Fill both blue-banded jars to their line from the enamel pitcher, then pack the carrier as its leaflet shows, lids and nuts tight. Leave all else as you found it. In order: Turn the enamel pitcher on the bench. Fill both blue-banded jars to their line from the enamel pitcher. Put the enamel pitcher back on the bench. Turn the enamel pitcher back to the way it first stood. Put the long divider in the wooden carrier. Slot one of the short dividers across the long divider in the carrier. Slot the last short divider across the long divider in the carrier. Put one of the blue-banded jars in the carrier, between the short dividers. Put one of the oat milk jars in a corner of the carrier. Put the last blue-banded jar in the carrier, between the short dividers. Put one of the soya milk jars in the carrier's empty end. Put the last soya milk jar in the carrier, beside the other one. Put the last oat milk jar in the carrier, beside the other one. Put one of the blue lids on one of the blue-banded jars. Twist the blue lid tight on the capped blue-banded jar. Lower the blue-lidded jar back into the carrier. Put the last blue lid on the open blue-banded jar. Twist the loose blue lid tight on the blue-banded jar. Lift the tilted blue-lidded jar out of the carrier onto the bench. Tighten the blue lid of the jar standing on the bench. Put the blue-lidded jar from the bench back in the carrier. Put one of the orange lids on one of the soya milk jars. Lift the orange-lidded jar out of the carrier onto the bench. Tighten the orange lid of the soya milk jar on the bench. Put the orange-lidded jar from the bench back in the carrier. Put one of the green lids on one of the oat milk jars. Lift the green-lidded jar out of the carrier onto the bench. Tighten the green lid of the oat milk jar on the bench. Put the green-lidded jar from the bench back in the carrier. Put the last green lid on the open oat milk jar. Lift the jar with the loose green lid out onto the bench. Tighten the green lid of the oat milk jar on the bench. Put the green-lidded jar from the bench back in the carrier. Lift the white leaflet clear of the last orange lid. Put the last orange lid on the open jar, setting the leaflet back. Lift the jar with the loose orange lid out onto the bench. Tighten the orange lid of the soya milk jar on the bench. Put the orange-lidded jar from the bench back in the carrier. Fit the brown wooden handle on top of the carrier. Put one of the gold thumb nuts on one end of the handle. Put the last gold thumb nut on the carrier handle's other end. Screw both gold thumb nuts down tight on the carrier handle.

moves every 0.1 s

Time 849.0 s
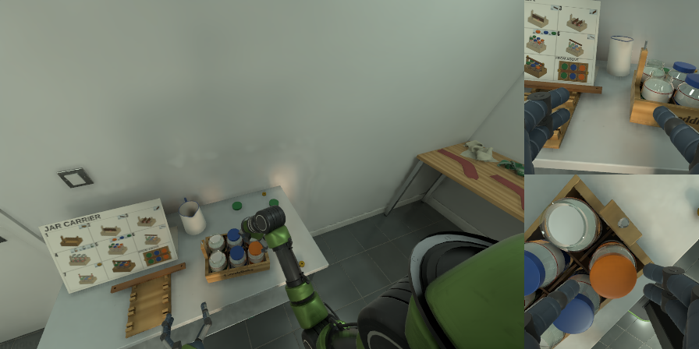C540 R494679353505600506590498457065t500458646i512540647m488540647e543660273 L442680293467521592594500534085t500552645i512449647m488449647e450634157 E480541

hold
hold
R501500500
hold
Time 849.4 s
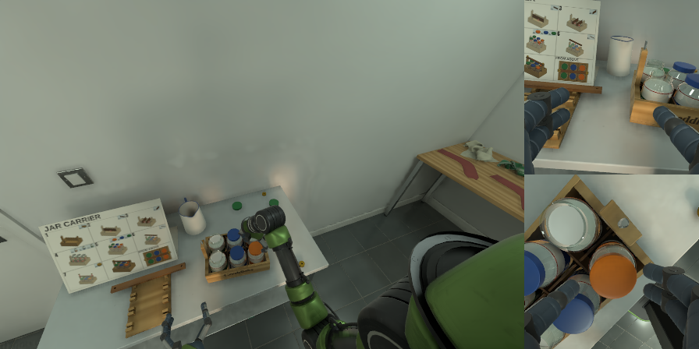C540 R494679353505600506590498457065t500458646i512540647m488540647e543660273 L442680293467521592594500534085t500552645i512449647m488449647e450634157 E480541

hold
R507492504500502500500
R515482508499505501500
R526468515499509502500
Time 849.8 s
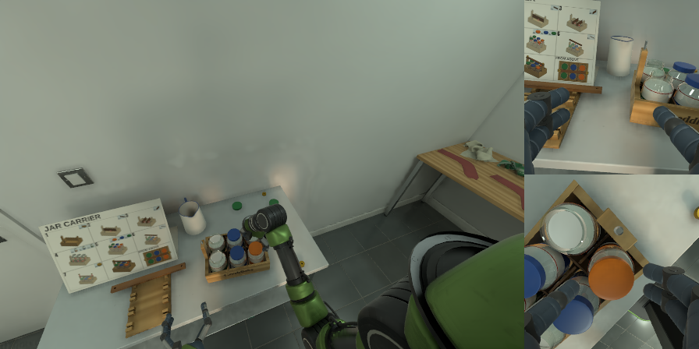C540 R496677354505600506589498455065t500458646i512540647m488540647e542660274 L442680294467521592594500534085t500552645i512449647m488449647e451634157 E480541

R536458520499512502500
R546452523499514501500
R553452522500516500500
R558456518500516499500
